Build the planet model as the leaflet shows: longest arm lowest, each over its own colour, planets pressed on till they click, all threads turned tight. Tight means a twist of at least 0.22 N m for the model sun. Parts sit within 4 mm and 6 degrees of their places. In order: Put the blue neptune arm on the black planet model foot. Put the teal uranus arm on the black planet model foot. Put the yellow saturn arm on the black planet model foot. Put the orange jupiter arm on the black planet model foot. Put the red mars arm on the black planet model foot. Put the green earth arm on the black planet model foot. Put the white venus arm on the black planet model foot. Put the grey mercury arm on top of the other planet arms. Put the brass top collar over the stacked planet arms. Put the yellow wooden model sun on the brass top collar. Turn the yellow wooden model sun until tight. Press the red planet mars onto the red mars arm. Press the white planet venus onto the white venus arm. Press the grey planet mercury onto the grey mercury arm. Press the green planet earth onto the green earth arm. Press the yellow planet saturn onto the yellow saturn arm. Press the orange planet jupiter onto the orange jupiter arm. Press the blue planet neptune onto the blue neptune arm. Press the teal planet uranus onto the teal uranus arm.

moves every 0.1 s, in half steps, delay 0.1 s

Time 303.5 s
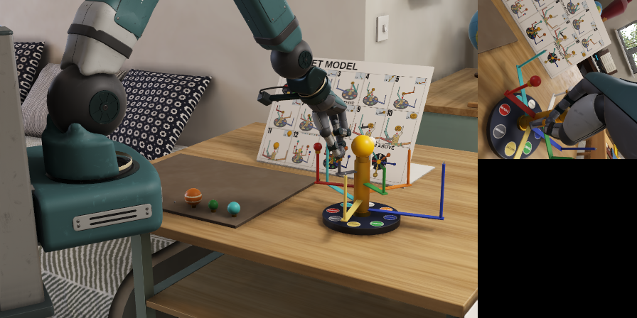C517 R549599590525596488554497584002t514534624i516556625m507545563e479481536

R500508500
R500500500
R500494498
R500494498
hold
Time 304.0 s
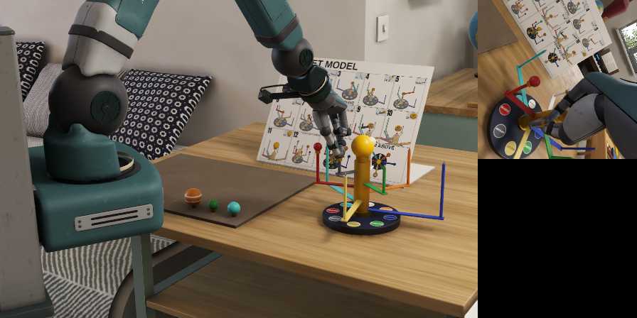C517 R549598590524596487554498584002t515534624i516556625m507545563e478480535

hold
R500498500t502516495i503485494
Rt500499500i500499500
Rt500498500i500502500
Rt500496500i499504500
R500498500t500493500i499509500m500500502
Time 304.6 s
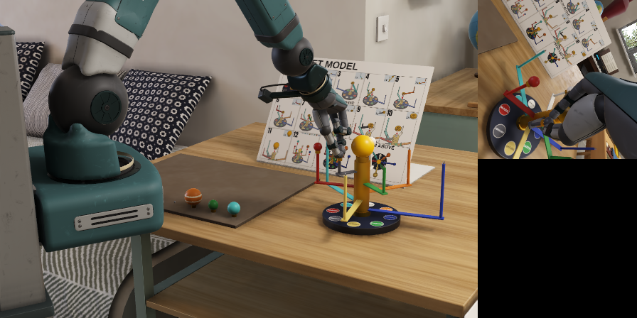C517 R549598590524596487554498584005t514531624i516557625m507545563e478480535

R500494500i499510500m500497504
R500478500t500497500i499507500m500500505
R500466500m500498506
R500474498t501501500m500500507
hold
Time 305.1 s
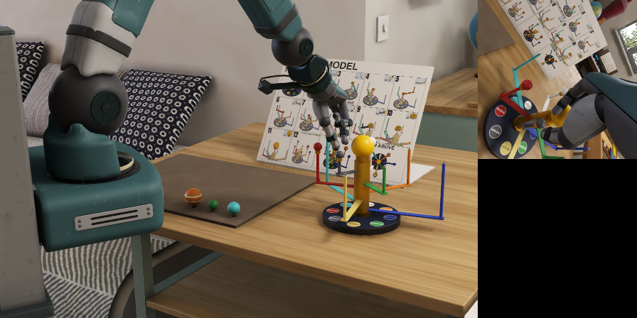C517 R549593590524596487554498584014t514526624i515567625m507543569e476479533

Rm499501504
hold
R500498500
Rt500496501i500505502m500500505
Rt500484502i501516502m499505523
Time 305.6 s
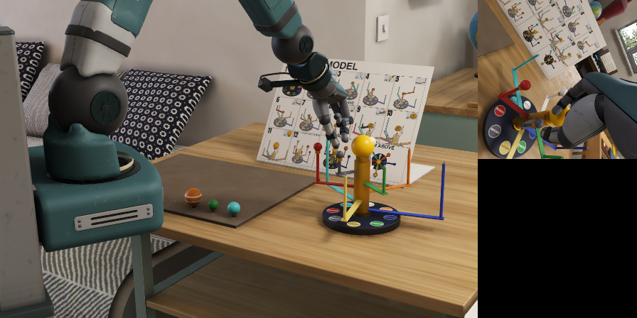C517 R549593590524596487554498584014t515527624i515567625m506543574e475478533

Rt500471501i504527501m499528544
Rt500468498i507531498m500552545
Rt500475497i505520498m501553529
Rt500486497i505513497m501539509
Rm501524501
